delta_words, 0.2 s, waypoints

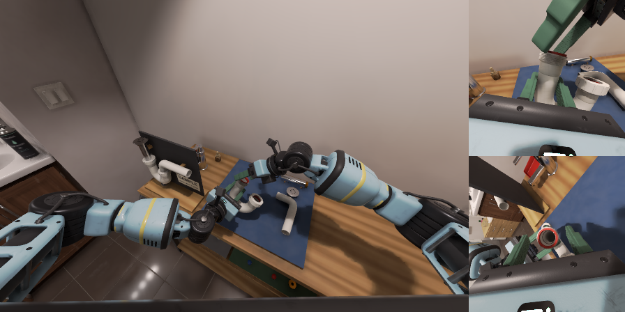R 41 426 394, -66 70 29, 72 48 50, 72. L 14 482 387, 53 20 83, 76 31 -56, 35. Base. Camera 1447, 0 64 77, 100 0 0

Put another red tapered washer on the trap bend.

R right 10 up 11 near 5 L right 0 tipaway 0 close 10 B500500500
